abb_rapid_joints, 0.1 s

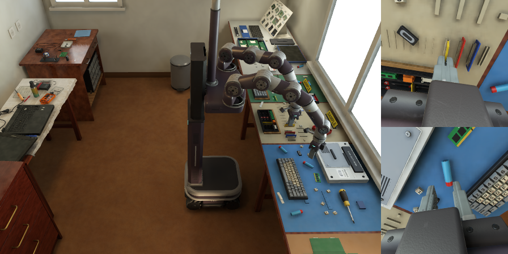R joints 22 64 26 48 1 42 22, 537 -379 95, 0 1 -100, -70 -72 -1, 31. L joints -31 80 -7 73 0 33 31, 488 -67 69, 0 0 -100, 0 -100 0, 2. Torso joints 800. Base. Camera -215 -1641 1435, 1 75 -66, 100 -2 0
T_ROB_R: MoveAbsJ [21.9,64.4,25.6,47.6,0.5,42.3,21.9], vmax, fine, tool0;
T_ROB_R: g_MoveTo 30.7;
T_ROB_L: MoveAbsJ [-30.8,80.3,-6.6,73.3,0.0,32.9,30.9], vmax, fine, tool0;
T_ROB_L: g_MoveTo 1.8;
Set_torso [800.1];
Set_base [0.0,0.0,0.0];

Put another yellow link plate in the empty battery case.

T_ROB_R: MoveAbsJ [21.9,64.3,25.7,47.7,0.5,42.2,21.9], vmax, fine, tool0;
T_ROB_L: MoveAbsJ [-29.7,69.3,-3.5,87.0,0.0,27.4,29.8], vmax, fine, tool0;
T_ROB_L: g_MoveTo 0.0;
Set_base [0.1,0.1,0.0];
